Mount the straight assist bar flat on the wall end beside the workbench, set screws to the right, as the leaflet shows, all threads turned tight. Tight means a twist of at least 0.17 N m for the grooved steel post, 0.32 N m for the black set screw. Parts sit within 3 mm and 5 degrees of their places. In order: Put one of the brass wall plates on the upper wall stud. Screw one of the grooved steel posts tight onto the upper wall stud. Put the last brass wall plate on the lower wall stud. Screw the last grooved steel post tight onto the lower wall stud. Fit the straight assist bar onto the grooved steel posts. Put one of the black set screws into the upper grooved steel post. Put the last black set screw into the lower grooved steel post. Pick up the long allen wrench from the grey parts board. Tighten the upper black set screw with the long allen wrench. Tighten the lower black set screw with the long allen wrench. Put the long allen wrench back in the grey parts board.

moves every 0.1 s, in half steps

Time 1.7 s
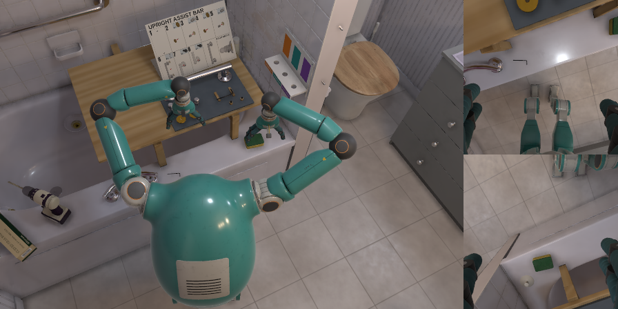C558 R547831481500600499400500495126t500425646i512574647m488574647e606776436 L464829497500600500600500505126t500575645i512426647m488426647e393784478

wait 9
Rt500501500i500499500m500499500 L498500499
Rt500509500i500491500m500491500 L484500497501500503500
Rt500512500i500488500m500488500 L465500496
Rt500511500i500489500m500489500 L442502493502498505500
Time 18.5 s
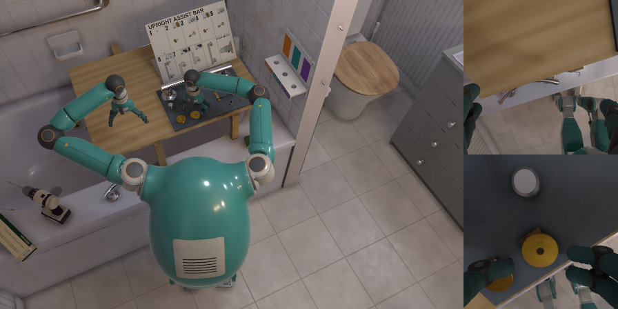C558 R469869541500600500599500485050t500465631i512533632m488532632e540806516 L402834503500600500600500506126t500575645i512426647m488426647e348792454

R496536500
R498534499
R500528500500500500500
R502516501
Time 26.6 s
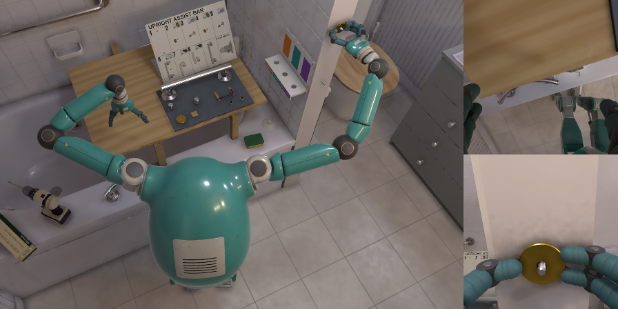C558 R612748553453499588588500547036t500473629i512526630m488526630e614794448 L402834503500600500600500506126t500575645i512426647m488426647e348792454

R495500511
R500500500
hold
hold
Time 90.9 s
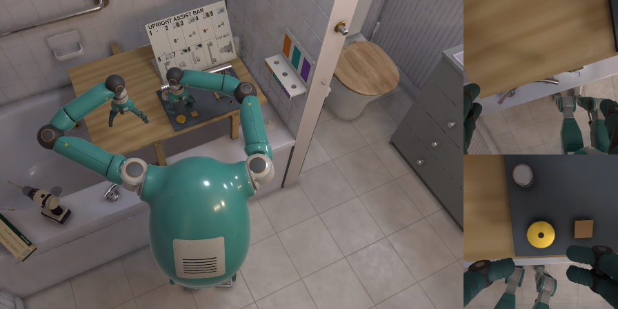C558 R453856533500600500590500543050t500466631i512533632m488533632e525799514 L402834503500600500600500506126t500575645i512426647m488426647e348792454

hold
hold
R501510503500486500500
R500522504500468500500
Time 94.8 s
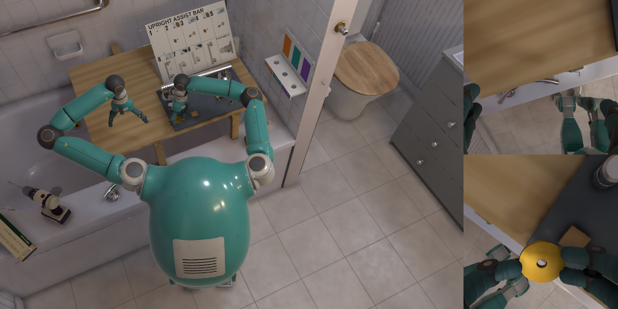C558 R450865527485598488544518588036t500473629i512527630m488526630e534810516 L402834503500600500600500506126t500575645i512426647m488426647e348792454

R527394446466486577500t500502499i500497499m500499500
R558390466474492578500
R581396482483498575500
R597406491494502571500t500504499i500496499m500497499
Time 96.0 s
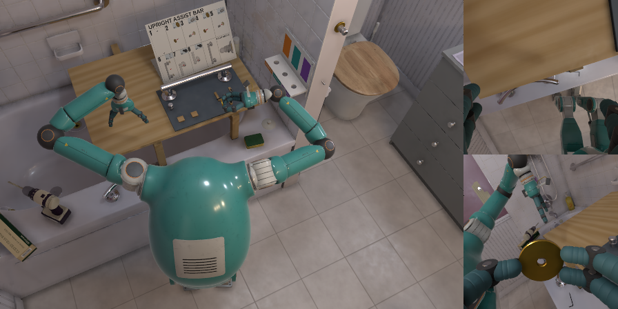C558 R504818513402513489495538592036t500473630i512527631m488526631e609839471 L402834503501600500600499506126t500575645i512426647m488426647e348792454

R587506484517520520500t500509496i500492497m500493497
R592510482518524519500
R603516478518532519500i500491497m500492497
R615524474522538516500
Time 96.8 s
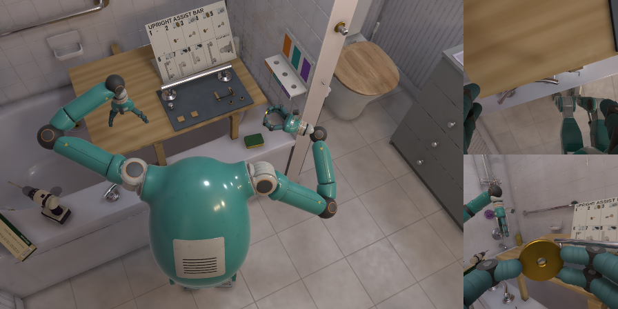C558 R551825505410493543542512590036t500473629i512527631m488526631e607865416 L402834503500600500600500506126t500575645i512426647m488426647e348792454

R635522505511548494500t500512495i500488495m500489495e470518431
R634518517508544492500e482508460
R629514533504540495500e495500487
R624508546503534497500e509492510
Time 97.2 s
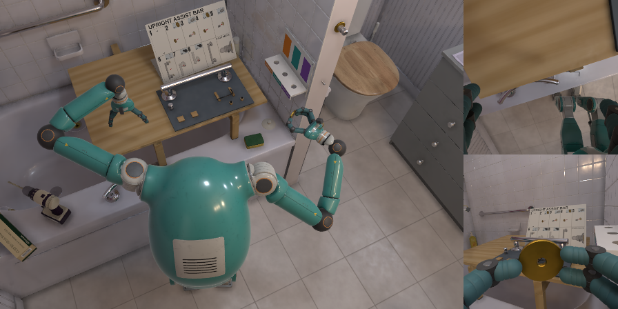C558 R580828509428493569569504572036t500473629i512527631m488526631e603866406 L402834503500600500600500506126t500575645i512426647m488426647e348792454

R619510557501532498500
R616512566497530497500
R607510566497528497500
R596510566495526496500
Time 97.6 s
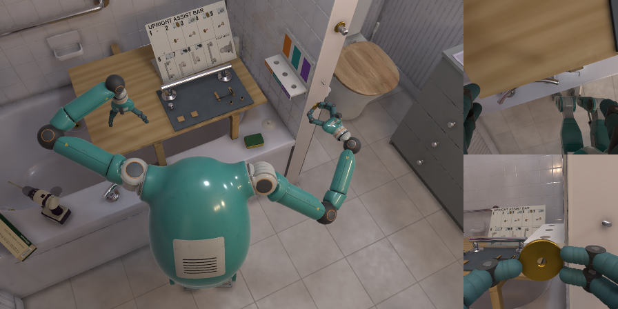C558 R605830523444495583583502556036t500473629i512527631m488526631e607863414 L402834503500600500600500506126t500575645i512426647m488426647e348792454

R580510564495522496500
R558506559495518496500
R535500551497514497500
R512496540499508497500
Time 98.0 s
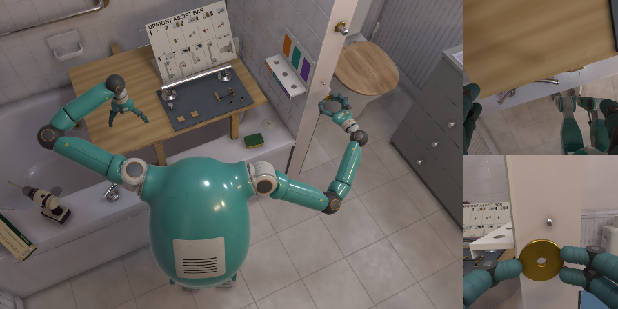C558 R618832534455499589589501545036t500473629i512527631m488526631e611859423 L402834503500600500600500506126t500575645i512426647m488426647e348792454

R500496526498504499500
hold
hold
hold
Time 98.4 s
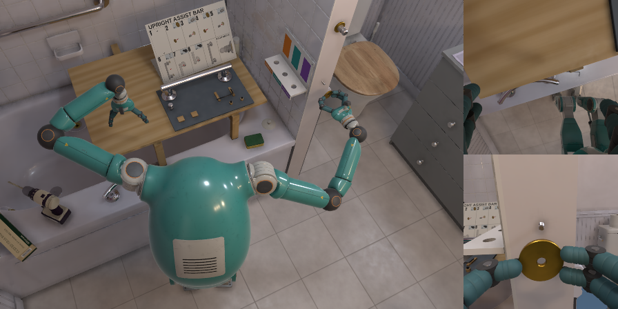C558 R619831539457500590590500543036t500473629i512527631m488526631e612858425 L402834503500600500600500506126t500575645i512426647m488426647e348792454

R496486509502504501500
R491474520502508501500
R488470523502508501500
R488476523502506501500
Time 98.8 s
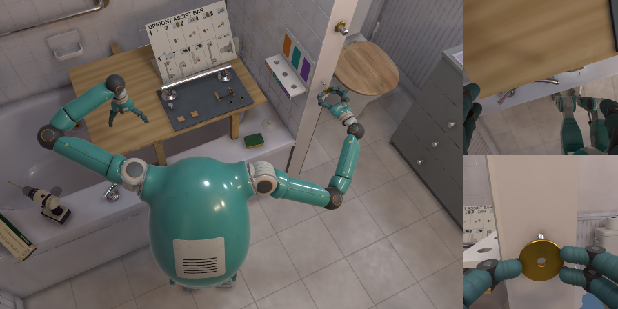C558 R617827542461499592592500539036t500473629i512527631m488526631e613856426 L402834503500600500600500506126t500575645i512426647m488426647e348792454

R488486523
R491494520
R495500511
hold
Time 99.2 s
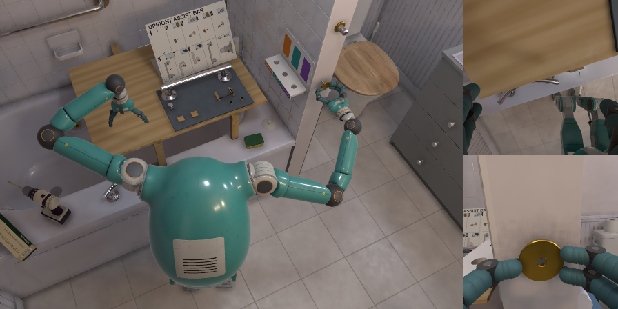C558 R616825546462498592592500538036t500473629i512527631m488526631e614855428 L402834503500600500600500506126t500575645i512426647m488426647e348792454

hold
R500498500
R499498502
R498500506
R497500507e504492502
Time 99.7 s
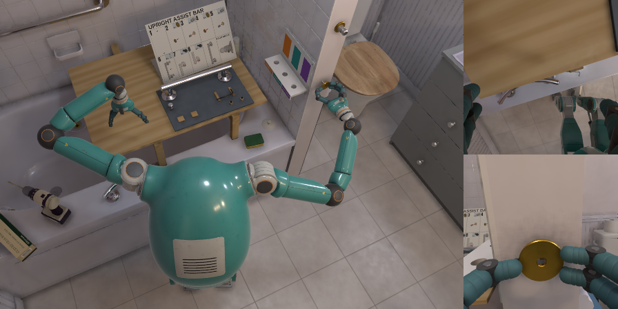C558 R615825546462498592592500538036t500473629i512527631m488526631e614855428 L402834503500600500600500506126t500575645i512426647m488426647e348792454

R496500509
R496500509
R495500511
R495500511
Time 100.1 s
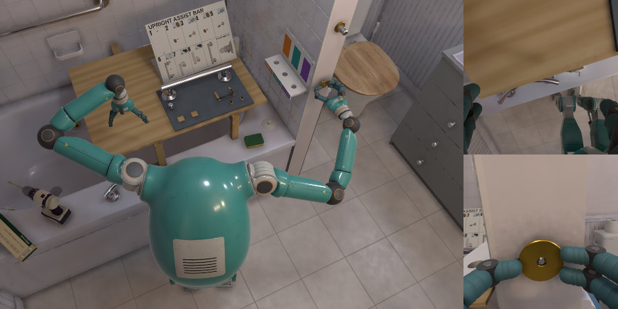C558 R614825549462498592592500538036t500473629i512527631m488526631e614853430 L402834503500600500600500506126t500575645i512426647m488426647e348792454

R494500508
R494500508
R495500511
R495500511
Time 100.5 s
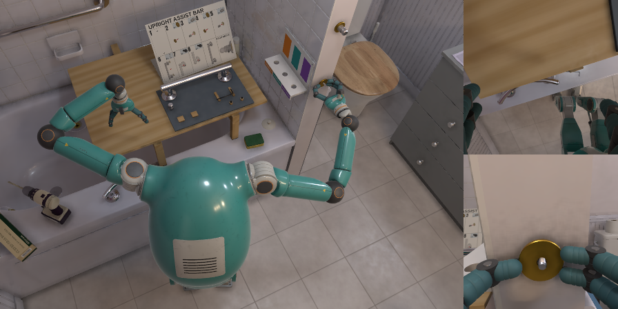C558 R613825551462498592592500538036t500473629i512527631m488526631e614853431 L402834503500600500600500506126t500575645i512426647m488426647e348792454

R495500511
R496500509
R501500498
hold
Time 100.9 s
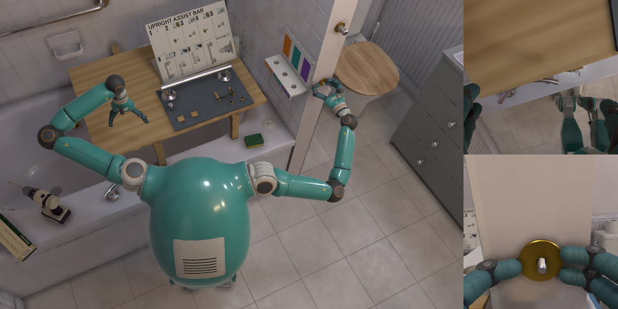C558 R613825552462498593593500538036t500473629i512526630m488525630e614853432 L402834503500600500600500506126t500575645i512426647m488426647e348792454

R500500500
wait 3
Rt500509497i500491497m500492497
Rt500503499i500497499m500498499
Rt500499500i500501500m500501500
Rt500497500i500502500m500502500
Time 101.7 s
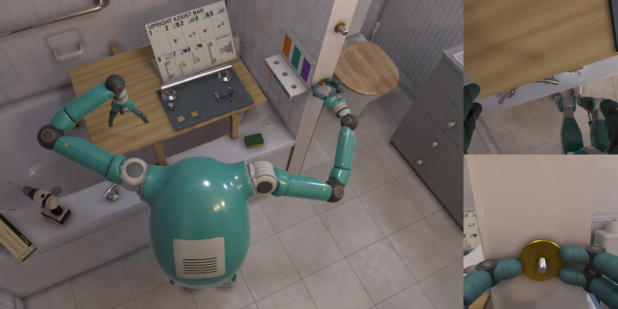C558 R613825552462498592592500538037t500473630i512527631m488526630e614853432 L402834503500600500600500506126t500575645i512426647m488426647e348792454

Rt500496500i500504500m500504500
Rt500495500i500505501m500505500
Rt500495501i500505501m500506501
hold
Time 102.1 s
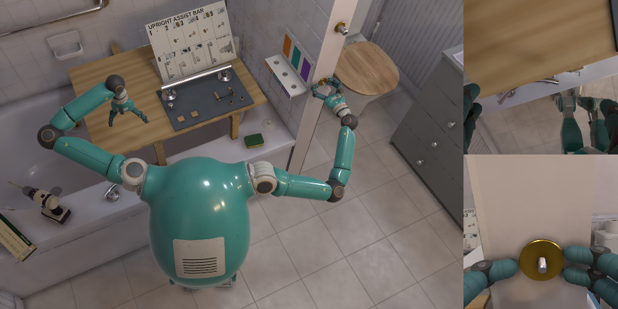C558 R613825552462498592592500538046t500468630i512531631m488531631e614853432 L402834503500600500600500506126t500575645i512426647m488426647e348792454

R502500496
R507500483t500499501m500501501
R512500470
R513500469
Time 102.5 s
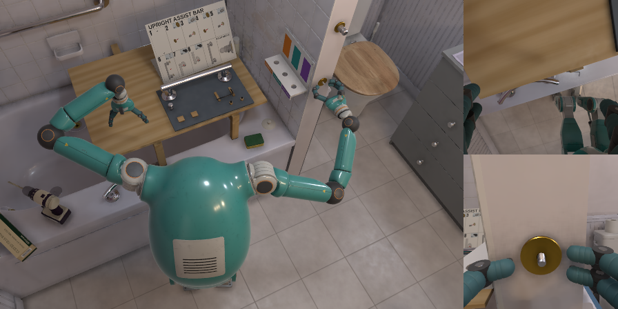C558 R614825548462498593593500538050t500466631i512533632m488533632e614854429 L402834503500600500600500506126t500575645i512426647m488426647e348792454

R513502475
R508500486
hold
hold
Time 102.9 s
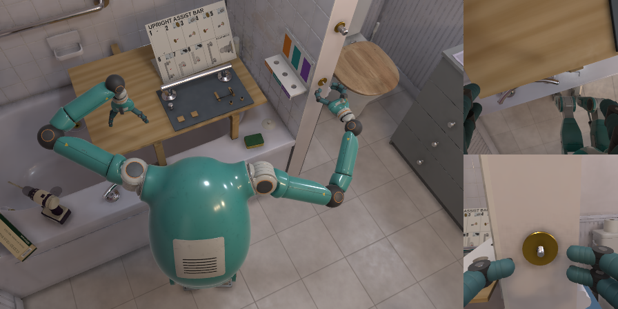C558 R616825545462498592592500538050t500466631i512533632m488533632e614854427 L402834503500600500600500506126t500575645i512426647m488426647e348792454

hold
Rt500498503i500502503m500502503
Rt500490509i500512510m500512509
Rt500476515i500527515m500527515
Rt500469513i500535512m500535512
Rt500471506i500524506m500524506
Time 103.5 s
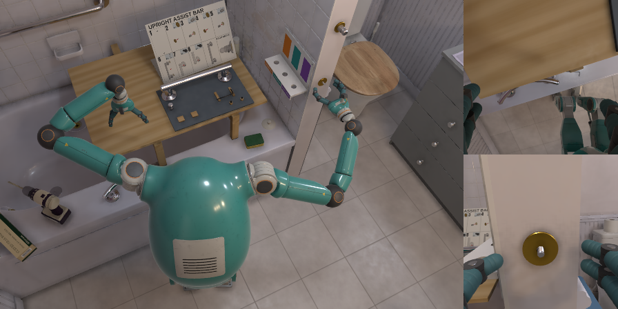C558 R616825545462498592592500538097t500444646i512558646m488558646e614854427 L402834503500600500600500506126t500575645i512426647m488426647e348792454

Rt500482500m500511501
Rt500490498i500506499m500506499
Rt500496499
Rt500499500i500502500m500502500
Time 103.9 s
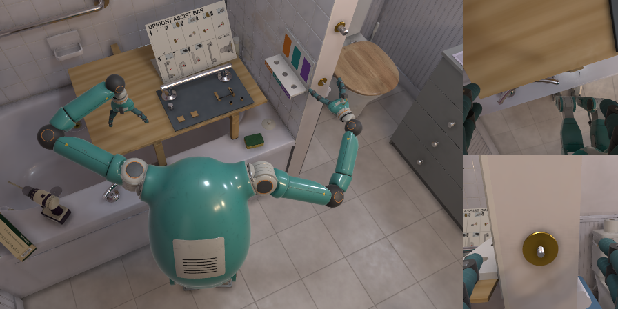C558 R616825545462498592592500538126t500426646i512571647m488571647e614854427 L402834503500600500600500506126t500575645i512426647m488426647e348792454

R500508489497498501500t500512500i500490500m500490500
R498518473495494502500i500488500m500488500
R486536461489488506500t500511500i500489500m500489500
R467558454481482509500t500508499i500490499m500490499
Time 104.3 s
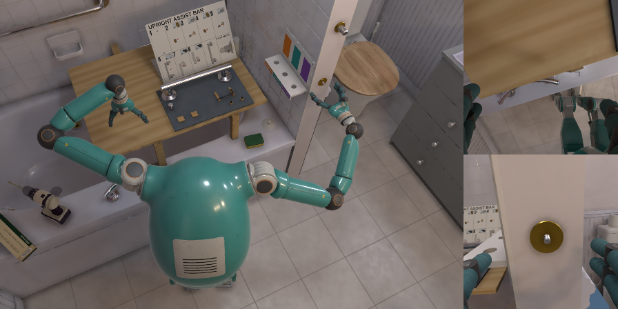C558 R615829540458502591591504542107t500437646i512561647m488562647e613856423 L402834503500600500600500506126t500575645i512426647m488426647e348792454

R450574449475476513500t500506500i500489500m500489500
R434582444469470517500t500506500i500488500m500489500
R424584442466468518500t500506500i500488500m500488500
R423582440467468517500t500507500i500488500m500489500e495496465
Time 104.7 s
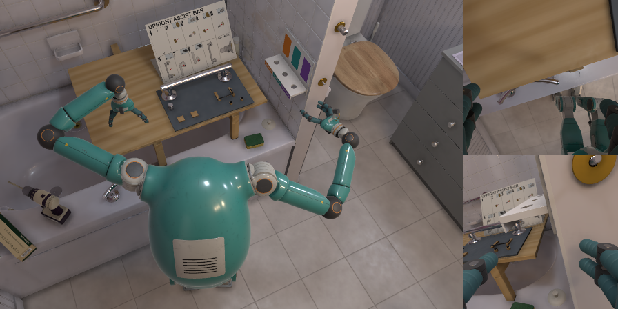C558 R601847528440514579579525556088t500444646i512549647m488549647e611858415 L402834503500600500600500506126t500575645i512426647m488426647e348792454

R420576436467466517500t500508500i500488500m500489500
R418572433466466518500t500508500i500488500m500488500
R412564437466464518500t500509500i500488500m500488500
R405558443469462517500t500509500i500488500m500488500
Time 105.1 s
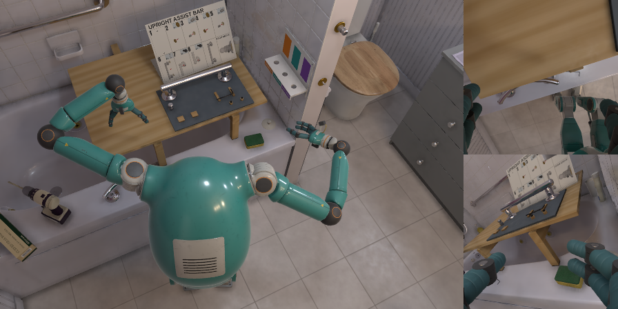C558 R582862513420521557559550564065t500453646i512535647m488536647e610857409 L402834503500600500600500506126t500575645i512426647m488426647e348792454

R394548458473458517500t500509500i500488500m500488500
R384536471479456519500t500511500i500495500m500495500e505512541
R377520488486456518500t500512500i500495500m500494500
R372506500492456514500t500512500
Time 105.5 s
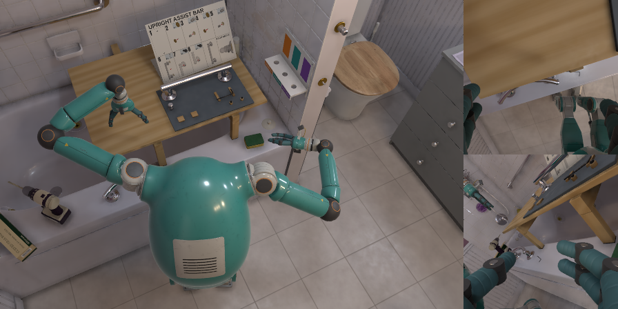C558 R557870505405515526529567568043t500466646i512525647m488526647e610861416 L402834503500600500600500506126t500575645i512426647m488426647e348792454

R371492513500456511500t500502499i500497499m500497499
R373480518505456509500t500509497i500492498m500491498
R376468522508460506500t500503500i500499500m500498500
R380458523512462503500t500511498i500494499m500494499
